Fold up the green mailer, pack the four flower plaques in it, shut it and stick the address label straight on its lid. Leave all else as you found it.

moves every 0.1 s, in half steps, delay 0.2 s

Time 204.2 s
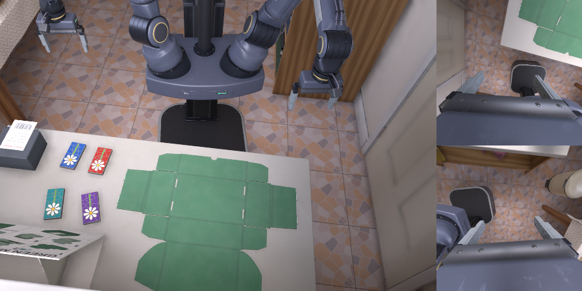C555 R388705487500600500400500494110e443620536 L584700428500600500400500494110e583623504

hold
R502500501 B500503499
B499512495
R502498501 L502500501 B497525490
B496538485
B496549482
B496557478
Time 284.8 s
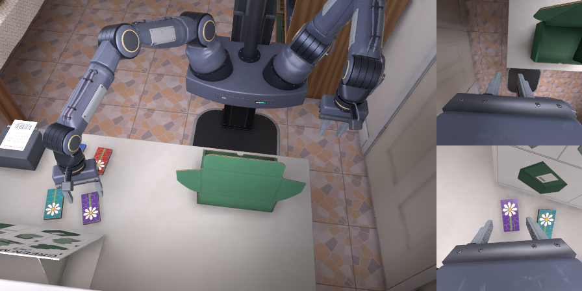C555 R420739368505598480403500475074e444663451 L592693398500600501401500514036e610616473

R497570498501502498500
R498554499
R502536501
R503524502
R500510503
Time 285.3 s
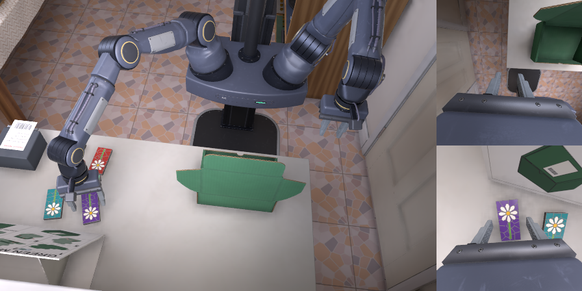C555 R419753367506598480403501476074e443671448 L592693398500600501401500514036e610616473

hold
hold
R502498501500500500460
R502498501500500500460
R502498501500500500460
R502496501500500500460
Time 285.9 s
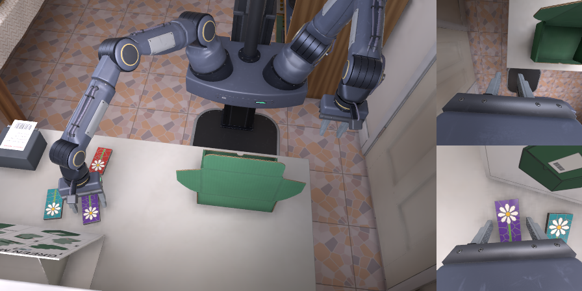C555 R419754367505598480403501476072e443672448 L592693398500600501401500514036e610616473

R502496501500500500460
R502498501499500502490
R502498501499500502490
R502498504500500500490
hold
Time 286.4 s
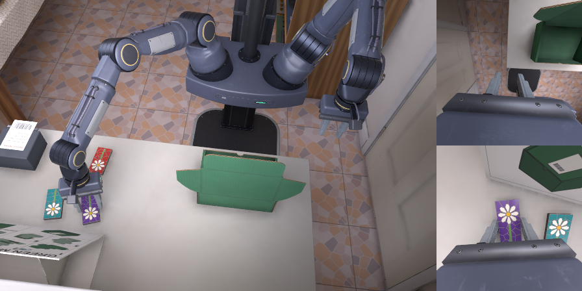C555 R419754367505598480403500476049e443672448 L592693399500600501401500514036e610616473

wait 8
R507454510
R520414520
R546414542497502500500
R573450563500504500500
R592468574500508500500e517404560
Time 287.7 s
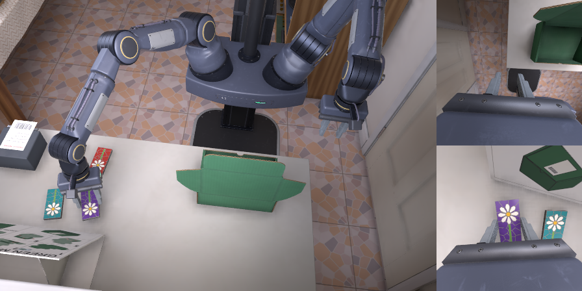C555 R421744369505598480403500476049e444659454 L592693398500600501401500514036e610616473

R603470575501510498500
R609470572501512498500
R612470564501512498500
R616472555500514500500
R621472549500514500500
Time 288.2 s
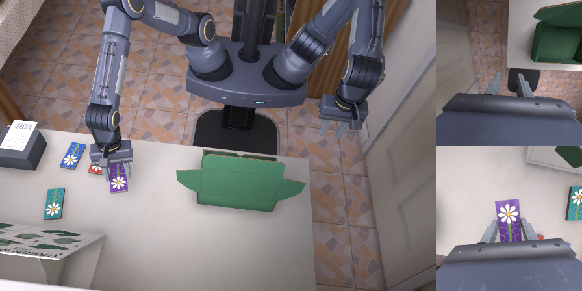C555 R446736387503598479401500485049e452636468 L592693399500600501401500514036e609616473

R624470538500514500500
R626470529501514498500
R625472517501512498500
R628472509500512500500
R630472497500514500500
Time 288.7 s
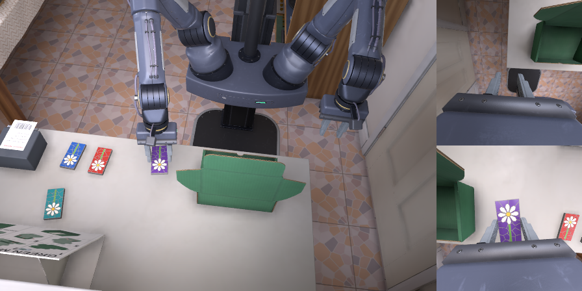C555 R477729398501598479400500497049e466625473 L592693399500600501401500514036e609616473

R628476489500514500500
R626490479500512500500
R623504473500510500500
R621514466
R617518461498504499500
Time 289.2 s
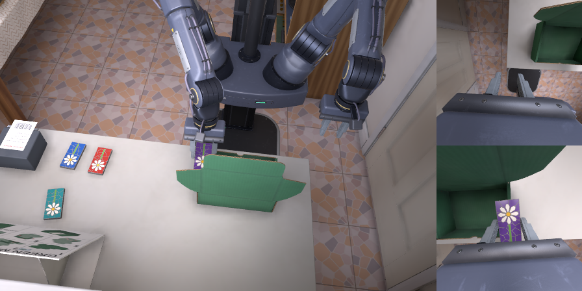C555 R510724395497598479400499509049e484625465 L592693398500600500401500514036e609616473

R586538469498502499500
R542562484e532538454
R511582496
R499586502
R498580503
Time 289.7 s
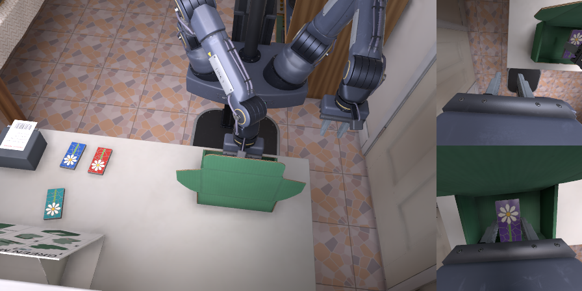C555 R532735387497598479401499511049e497634452 L592694398500600500401500514036e610616473

R496566502
R499544502
R499528502500500500517
R499512502
hold
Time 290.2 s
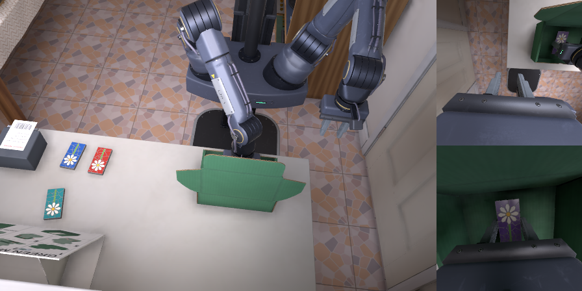C555 R532752388497598479401500511049e501641446 L592693398500600501401500514036e610616473

hold
hold
hold
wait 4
R497444500
R496390502500500500508
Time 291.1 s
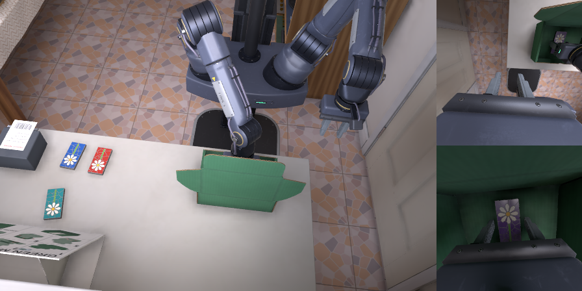C555 R532753388497598479401500511066e501641446 L592693398500600501401500514036e610616473

R486368505
R470390510
R428428516503500500500
R390470523506502499500
R367492527507504498500
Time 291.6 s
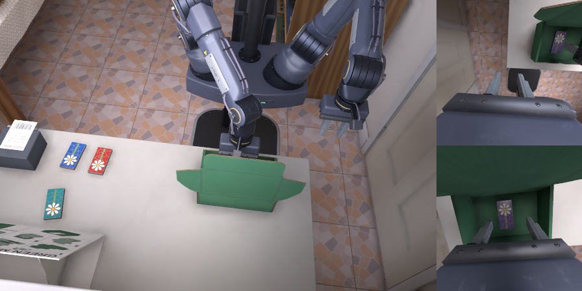C555 R524728389497598479401500511074e490629458 L592693399500600501401500514036e609616473

R363496529508502499500
R363500529508502499500
R366506529510502500500
R367514527510504500500
R370518527508504499500
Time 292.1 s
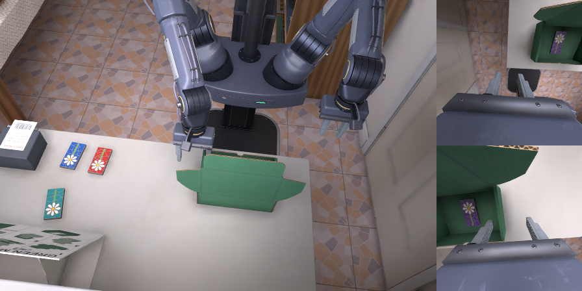C555 R489727396498599486401500513074e472627467 L592693399500600501401500514036e609616473

R366522529508504499500
R367522530508502499500e444520511
R368522529508502499500
R366522529508502499500
R367522527508502499500
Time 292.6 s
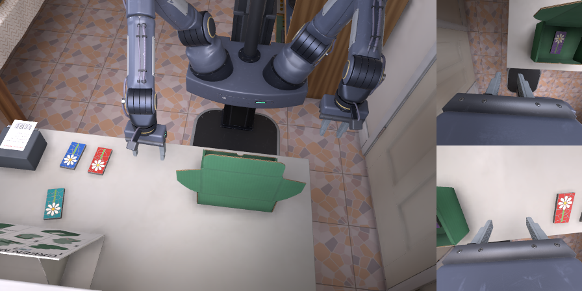C555 R455733403500600494401501516074e458630471 L592693398500600500401500514036e609616473

R370522527507502500500
R374520528504502501500
R385518526
R428510516
R475502506
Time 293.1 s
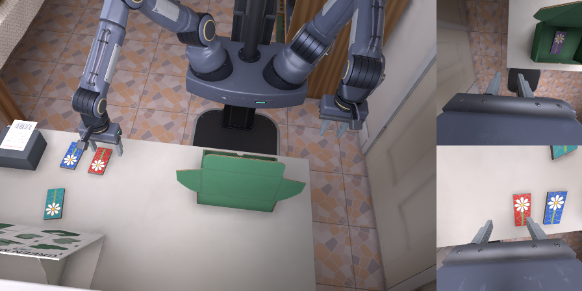C555 R422739409501600500401501517074e447638471 L592693398500600500401500514036e610616473

hold
hold
hold
hold
hold
R504498501
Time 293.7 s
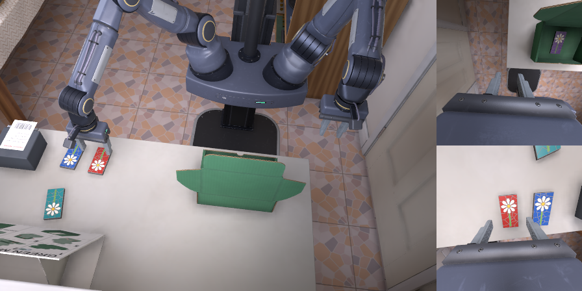C555 R419739410500600499401500517074e446639471 L592693398500600501401500514036e609616473

hold
hold
hold
R499528502
R499556502501500498500
R500570503503500500500
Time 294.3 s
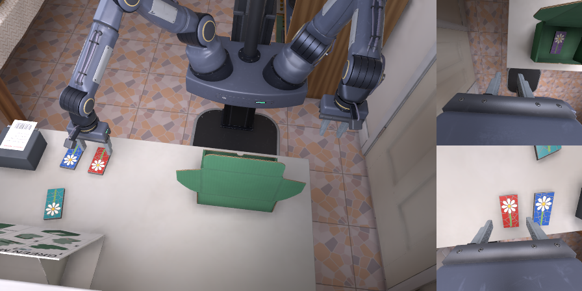C555 R419739410500600499401500517074e446640471 L592693399500600501401500514036e609616473

R499554502
R500538503
R502522501
R502510501
hold
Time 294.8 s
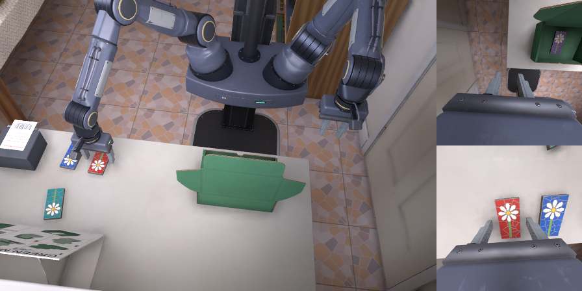C555 R419754410500600501401500517074e443646466 L592693398500600500401500514036e610616473

hold
R502498501500500500460
R502498501500500500460
R502498501500500500460
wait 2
R502498501500500500460
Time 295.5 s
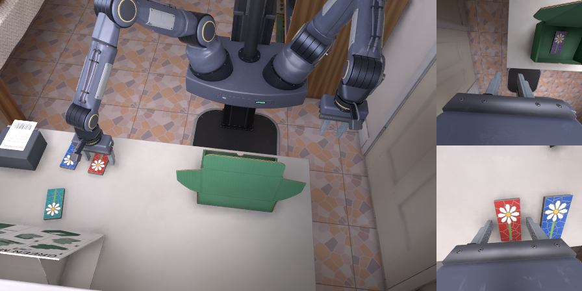C555 R419755410500600501401500517063e443646465 L592693398500600501401500514036e609616473

R502498501500500500460
R502498501500500500490
R502498501500500500490
R502498501500500500490
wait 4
R510452503
R526410505
R567412508
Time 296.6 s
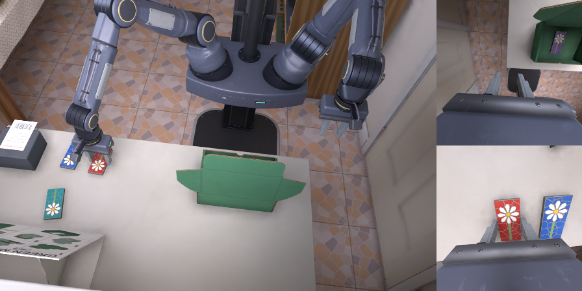C555 R419754410500600501401500517049e444645466 L592693398500600501401500514036e610616473

R607446511500498500500
R630466507
R632470504500498500500
R633470500498496499500
R631470496e536478502
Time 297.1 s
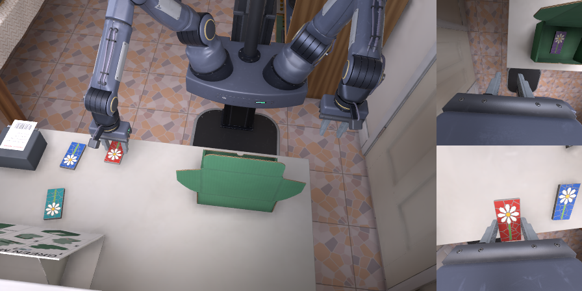C555 R442738411500600500401500516049e455631473 L592693398500600501401500514036e609616473

R631470489e535486494
R633470483500498500500
R630472477500496500500
R630472473
R627472468
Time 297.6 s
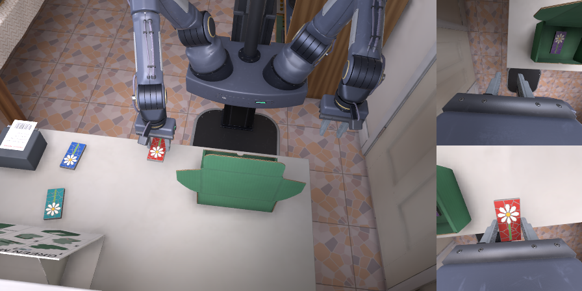C555 R476731408500600500401500514049e466626471 L592693398500600501401500514036e609616473

R626474462498498499500
R624486458498496499500
R626496452
R622504447500498500500
R614510445
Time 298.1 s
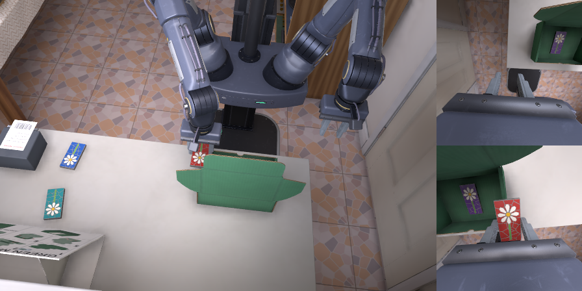C555 R509726399500600500401500511049e481630459 L592693399500600500401500514036e609616473

R588530456
R556550472
R522572487
R507584498
R499578502
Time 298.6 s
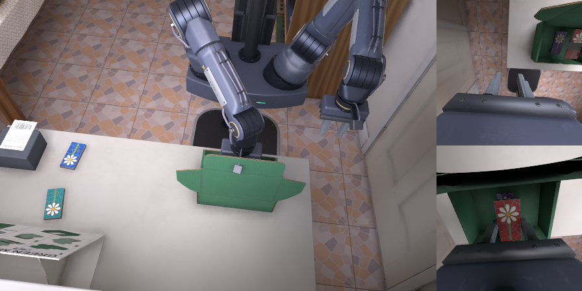C555 R532734388500600500401500511049e495640446 L592694398500600500401500514036e610616473

R498566503
R497542500
R499524502498500499517
R499508502
hold
